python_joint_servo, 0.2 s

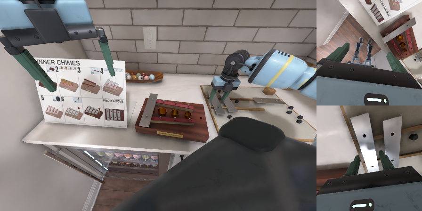R joints 105 91 -82 103 -89 90 -133, 382 -550 54, 0 1 -100, -57 -82 0, 56. L joints 147 9 -88 80 122 -102 75, 432 -5 318, 0 0 -100, 0 -100 0, 110. Torso joints 438. Base. Camera 166 -41 439, 61 -36 -71, -51 -86 0
right.servo_j([1.841, 1.596, -1.435, 1.805, -1.561, 1.573, -2.330])
right.gripper.move(0.056)
left.servo_j([2.565, 0.158, -1.539, 1.392, 2.134, -1.781, 1.307])
left.gripper.move(0.110)
torso.move(0.438)
base.move(0.000, 0.000, 0.000)

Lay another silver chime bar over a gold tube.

right.servo_j([1.809, 1.595, -1.453, 1.803, -1.573, 1.522, -2.330])
left.servo_j([2.565, 0.159, -1.539, 1.393, 2.134, -1.781, 1.308])
